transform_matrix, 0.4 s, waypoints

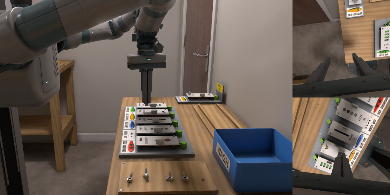R 462 4 71, 0 -1 -100, -96 -28 0, 2. L 449 325 135, -1 0 -100, 2 -100 0, 80. Base. Camera 427 -909 350, 4 96 -28, 100 -4 0
right matrix: 0.278 -0.961 0.003 0.462 -0.961 -0.278 -0.008 0.004 0.008 -0.001 -1.000 0.071; gripper: 0.002
left matrix: 1.000 0.018 -0.005 0.449 0.018 -1.000 0.002 0.325 -0.005 -0.002 -1.000 0.135; gripper: 0.080
base: 0.000 0.000 0.000

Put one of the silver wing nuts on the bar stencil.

right matrix: 0.271 -0.963 0.003 0.437 -0.963 -0.271 -0.001 0.088 0.002 -0.003 -1.000 0.064; gripper: 0.000
left matrix: 1.000 0.008 -0.004 0.449 0.008 -1.000 0.004 0.325 -0.003 -0.004 -1.000 0.135
base: 0.000 0.000 0.001
